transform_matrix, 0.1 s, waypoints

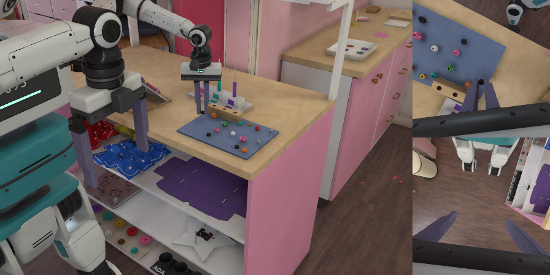R 371 37 235, 0 0 -100, 0 100 0, 128. L 184 601 46, 0 1 -100, -88 -47 -1, 14. Base. Camera 853 -380 665, -47 71 -52, 84 55 -1
right matrix: -1.000 0.000 0.000 0.371 0.000 1.000 0.000 0.037 0.000 0.000 -1.000 0.235; gripper: 0.128
left matrix: 0.474 -0.881 0.004 0.184 -0.881 -0.474 0.007 0.601 -0.004 -0.007 -1.000 0.046; gripper: 0.014
base: 0.000 0.000 0.000

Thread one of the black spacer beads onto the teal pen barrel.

right matrix: -1.000 0.001 0.000 0.371 0.001 1.000 0.000 0.037 0.000 0.000 -1.000 0.235
left matrix: 0.463 -0.886 0.002 0.175 -0.886 -0.463 -0.002 0.643 0.003 -0.001 -1.000 0.099; gripper: 0.010
